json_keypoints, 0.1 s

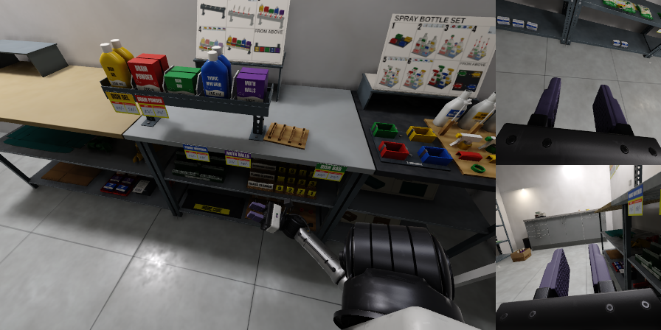R 316 -453 699, 92 16 35, 16 -99 3, 28. L 130 758 802, 6 88 -46, 99 0 13, 44. Base. Head -69 46. Camera 189 -75 1350, 25 -65 -72, -93 -36 0
{"right": {"points": [205.6, -472.8, 657.3, 312.3, -429.5, 698.6, 320.2, -476.8, 700.0]}, "left": {"points": [123.0, 651.8, 857.9, 161.5, 758.2, 806.6, 97.8, 757.9, 798.3]}, "base": [0.0, 0.0, 0.000], "head": [-1.202, 0.800]}

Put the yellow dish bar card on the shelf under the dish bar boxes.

{"right": {"points": [126.0, -501.1, 653.6, 235.7, -460.6, 689.8, 241.1, -508.0, 694.7]}, "left": {"points": [123.5, 651.9, 858.1, 162.0, 758.3, 806.8, 98.3, 758.0, 798.5]}, "base": [0.0, -0.1, 0.000], "head": [-1.200, 0.800]}
